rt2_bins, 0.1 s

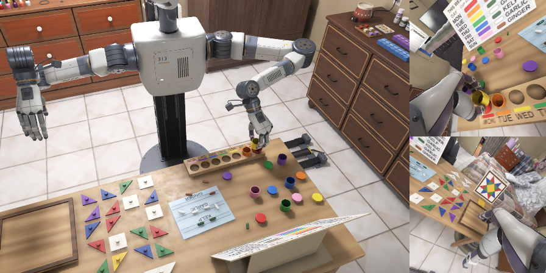R 355 -493 278, 0 0 -100, 100 0 0, 96, tips 15 -12 123, 21 106 124, 4 106 125, -13 107 122, -28 104 102. L 449 262 80, 0 1 -100, -95 -32 0, 28, tips 15 -24 124, 24 -67 125, 6 -67 125, -10 -42 56, -22 -41 51. Base. Camera 1266 -196 1025, -68 20 -71, 27 96 1

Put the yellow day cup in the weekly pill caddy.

0 128 128 128 128 128 128 0 128 128 128 128 128 128 128 128 128 128 128 128 128 128 128 129 115 127 127 127 119 220 128 128 128 128 128 128 128 128 128 128 128 128 128 128 128 128 128 128
